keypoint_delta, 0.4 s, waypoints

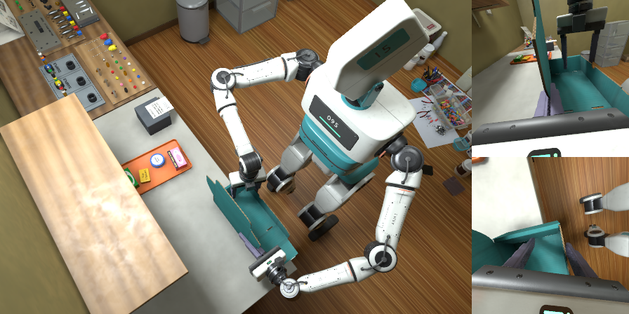R 91 1279 501, -1 100 -1, 97 1 26, 80. L 83 1263 324, -57 31 76, 80 1 60, 3. Base. Camera 2120, 4 89 46, 100 -4 0

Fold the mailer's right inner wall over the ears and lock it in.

R497504518519501475486499527 L500503501497500499504500504
